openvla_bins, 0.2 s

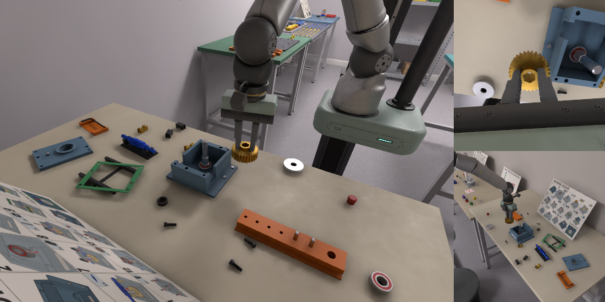R 44 -17 557, -3 81 59, -97 -16 18, 23. Base. Camera 421, 4 -81 -59

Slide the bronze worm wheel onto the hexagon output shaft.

95 106 123 127 146 142 0 128 128 128
